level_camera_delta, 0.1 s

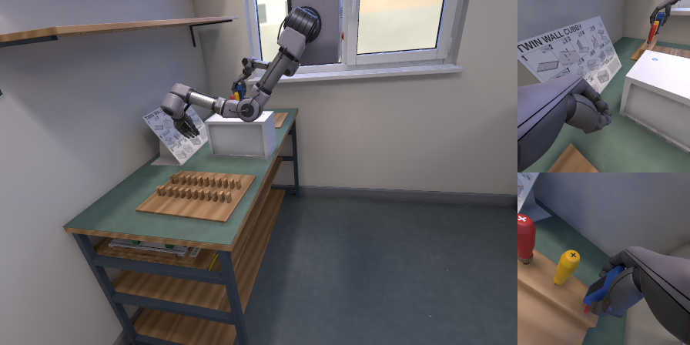R -180 436 2021, -2 100 -1, -98 -2 21, 48, tips 15 15 125, 23 78 126, 5 78 125, -14 78 122, -35 79 109. L -345 436 1285, 45 87 21, 56 -9 -83, 0, tips 15 -41 124, 21 -51 126, 5 -50 125, -11 -51 122, -29 -52 110. Base. Camera 1417, -5 47 88, 99 11 0

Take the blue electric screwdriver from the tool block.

R500500500500500500482t500510498i500494499m500497500r500498500l500498500 Lt501497499i500503499m500501499r499499500l500500500 B500500500
